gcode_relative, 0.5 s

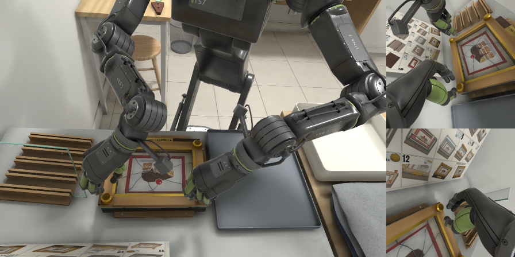R 597 -55 884, -11 -15 -98, 86 -51 -1, 20, tips 16 34 122, 23 68 124, 6 69 124, -10 40 65, -21 39 58. L 521 163 893, 0 0 -100, -63 78 0, 20, tips 16 -34 122, 23 -68 124, 6 -69 124, -10 -40 65, -21 -39 58. Base. Camera 828 210 1452, -64 -20 -75, -39 92 9

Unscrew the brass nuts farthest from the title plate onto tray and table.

T1 G91 G1 X20.7 Y2.7 Z-6.1 A-0.1 B0.1 C-0.2 S39.8
T1 M100 (little) -0.9 -0.1 0.4
T2 G91 G1 X-0.5 Y0.0 Z-8.3 A0.0 B0.0 C0.0 S39.7
